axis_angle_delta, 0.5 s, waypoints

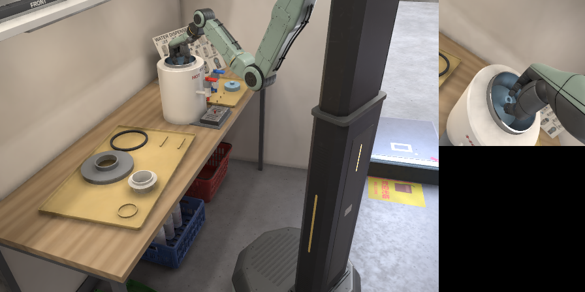R 691 19 1054, 10 -7 -99, 97 25 8, 11, tips 20 36 148, 21 76 150, 8 54 76, -13 52 67. Base. Camera -609 1018 1683, 61 -57 -55, -70 -71 -4

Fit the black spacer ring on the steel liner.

position: -0.1 1.4 4.2; gripper: 1.7; thumb: 0.0 -0.5 0.0; index: -0.1 0.5 -0.1; middle: 0.0 -0.2 1.1; ring: 0.0 -0.3 1.1
